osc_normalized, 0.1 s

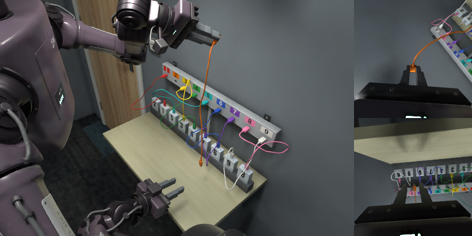R 398 -63 107, 86 45 -24, -46 89 0, 32. L 513 43 551, 91 2 -41, -36 51 -78, 15. Base. Camera 300 -542 796, 16 76 -63, 98 -21 0

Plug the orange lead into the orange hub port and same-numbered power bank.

[0.039, 0.029, 0.023, -0.020, 0.035, -0.028, 0.42, 0.000, 0.000, 0.000, 0.000, 0.000, 0.000, 0.99, 0.000, 0.000, 0.000]
